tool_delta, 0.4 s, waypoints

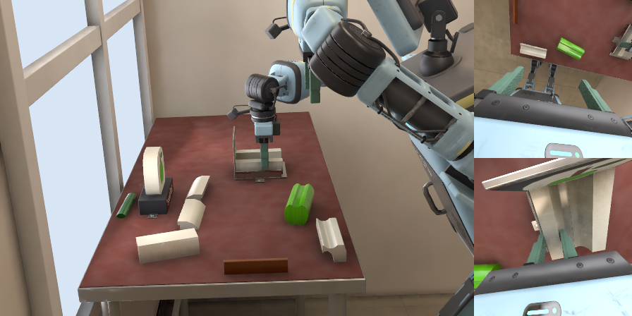R 48 626 1681, 0 100 3, 1 -3 100, 28. L 145 346 1348, 0 100 0, 1 0 100, 110. Base. Camera 1556, -2 34 94, 100 5 0

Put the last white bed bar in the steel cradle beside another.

R501500501500500500511 L500500500 B500500500
